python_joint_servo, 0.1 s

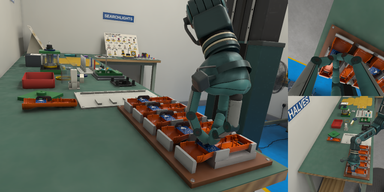R joints -54 8 78 28 -56 133, 281 347 53, 0 0 -100, 2 -100 0, 0, tips 0 -5 150, 8 5 151, -8 5 151. Torso joints 839. Base. Camera 537 634 225, -35 -90 -27, -94 34 8
arm.servo_j([-0.936, 0.145, 1.365, 0.490, -0.982, 2.328])
arm.gripper.move(0.000)
arm.move_thumb(0.000, -0.005, 0.150)
arm.move_index(0.008, 0.005, 0.151)
arm.move_middle(-0.008, 0.005, 0.151)
torso.move(0.839)
base.move(0.000, 0.000, 0.000)

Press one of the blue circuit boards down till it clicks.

arm.servo_j([-0.937, 0.148, 1.345, 0.495, -0.967, 2.318])
arm.move_thumb(0.000, -0.001, 0.148)
arm.move_index(0.002, 0.001, 0.148)
arm.move_middle(-0.001, 0.000, 0.147)
